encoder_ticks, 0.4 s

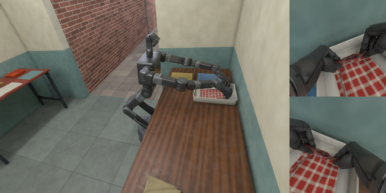R joints 85 8 -90 35 85 -38 34, 740 -48 50, 1 38 -93, 100 0 1, 1, tips 15 35 126, 22 51 126, 1 51 127, -12 44 120, -27 49 110. L joints 78 9 -68 36 67 -45 31, 740 60 50, 1 -38 -93, -100 0 -1, 1, tips 15 -36 126, 21 -53 126, 1 -50 126, -12 -47 121, -28 -49 109. Torso joints 251. Base. Camera 499 -1375 986, -32 75 -58, 94 31 -13
3012,2144,1025,2443,3015,1611,2440,1,15,35,126,22,51,126,1,51,127,-12,44,120,-27,49,110,2940,2149,1274,2457,2810,1535,2398,1,15,-36,126,21,-53,126,1,-50,126,-12,-47,121,-28,-49,109,251,0,0,2048

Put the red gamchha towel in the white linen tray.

2997,2144,1020,2444,2994,1652,2448,0,20,76,106,18,28,115,5,38,120,-11,44,119,-27,49,110,2924,2149,1272,2457,2793,1578,2401,0,20,-76,105,19,-29,115,5,-39,120,-11,-43,120,-28,-49,109,251,0,0,2048
